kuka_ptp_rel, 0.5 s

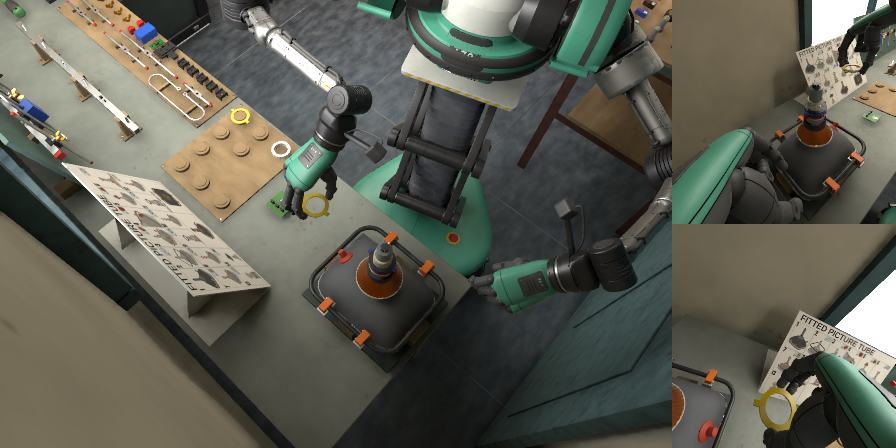R joints 100 48 -90 115 57 -91 100, 519 -147 281, 6 11 -99, 86 -51 0, 48, tips 15 15 125, 24 78 126, 6 78 125, -10 40 64, -21 39 58. L joints 57 55 -39 92 101 -75 -4, 512 197 265, -30 -37 -88, -78 62 1, 21, tips 15 -21 125, 15 -72 125, 6 -43 74, -10 -40 66, -21 -39 60. Torso joints 268. Base. Camera 932 95 1152, -40 -19 -90, -42 91 0

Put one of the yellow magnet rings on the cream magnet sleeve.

R: PTP_REL {A1 2.46, A2 -20.90, A3 3.20, A4 -15.85, A5 2.61, A6 -5.75, A7 1.64}
R: GRIP(45.5)
L: PTP_REL {A1 -0.07, A2 -0.01, A3 -0.03, A4 -0.02, A5 -0.02, A6 0.06, A7 -0.04}
